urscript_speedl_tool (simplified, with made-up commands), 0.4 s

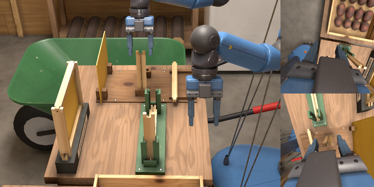R -35 861 1401, -2 94 -34, -100 0 5, 60. L 138 827 978, -1 94 -33, -100 1 6, 56. Base. Camera 1052, -2 60 80, 100 4 0

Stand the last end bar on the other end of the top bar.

right: speedl(in_tool([-0.046, -0.001, 0.120, 0.00, 0.00, 0.00]), a=5)
right: rq_move(92)
left: speedl(in_tool([0.000, 0.000, 0.000, 0.00, 0.00, 0.00]), a=5)
left: rq_move(104)
set_base([0.000, 0.000, 0.000])
